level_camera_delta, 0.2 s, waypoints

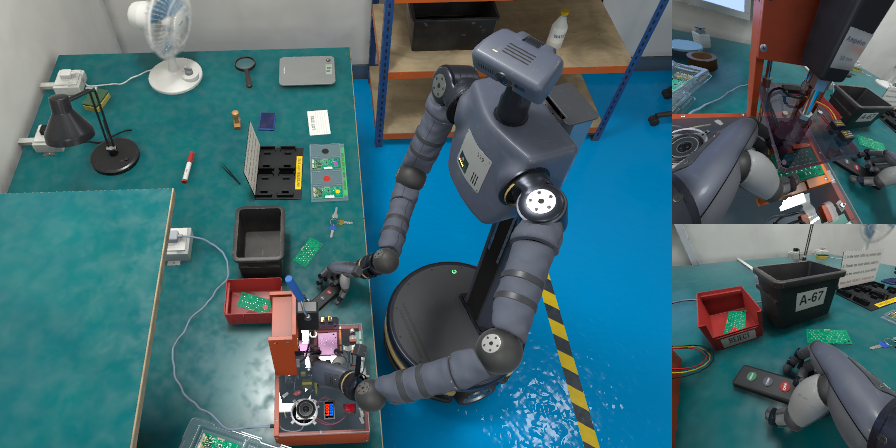R -28 1526 863, -40 82 -41, -71 0 70, 37, tips 15 11 125, 15 83 125, 7 44 74, -10 40 66, -21 39 60. L -28 1428 631, 2 64 77, 100 -6 3, 19, tips 15 -23 124, 15 -69 125, 7 -45 63, -10 -43 55, -22 -42 51. Base. Camera 1542, 0 81 59, 100 0 0

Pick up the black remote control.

R499500500500500500499t500500500i501500500m500500500r500500500l500500500 L500502500497499505485t502480495i503518495m500500500r500500500l501501501 B500500500
